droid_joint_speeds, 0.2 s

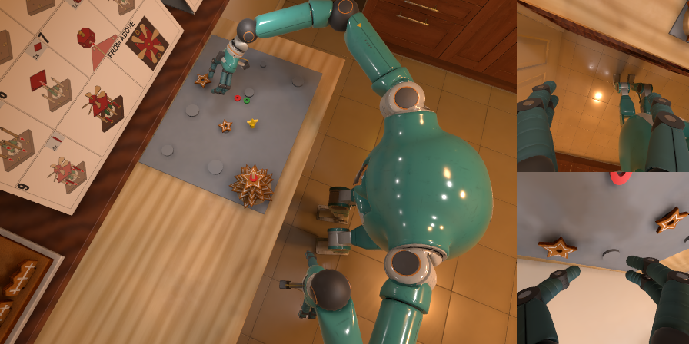R joints 104 84 -86 77 121 -43 -106, 681 -362 94, 52 36 -78, -41 90 15, 63, tips 0 -40 139, 12 40 140, -12 40 141. L joints 79 93 -11 130 -58 114 -22, 325 296 229, 1 1 -100, 0 -100 -1, 126, tips 0 75 145, 12 -74 147, -12 -74 147. Torso joints 397. Base. Camera 468 273 1058, 1 -31 -95, -100 -10 2

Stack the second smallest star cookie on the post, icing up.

[-0.16, -0.38, -0.02, -0.99, 0.49, -0.03, -0.67, 0.50, 0.000, 0.000, 0.000, 0.000, 0.000, 0.000, 0.000, 0.000, 0.000, 0.03, 0.01, 0.01, -0.01, 0.02, 0.02, 0.01, 0.00, 0.000, 0.000, 0.000, 0.000, 0.000, 0.000, 0.000, 0.000, 0.000, -0.007, 0.000, 0.000, 0.00]
